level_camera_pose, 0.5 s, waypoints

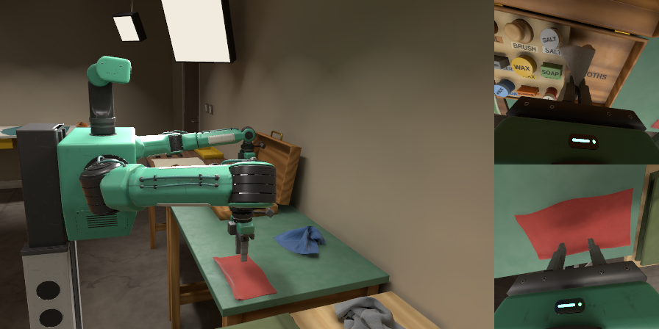R -1 571 1103, 0 100 0, 32 0 -95, 44. L 13 488 1798, -1 100 0, 36 0 -93, 7. Base. Camera 648, 1 24 97, 100 -3 0
R500643526500600500532500405044 L503622700499600500536500407007 B500500500

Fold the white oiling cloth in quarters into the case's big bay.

L503622700499600500535500406005
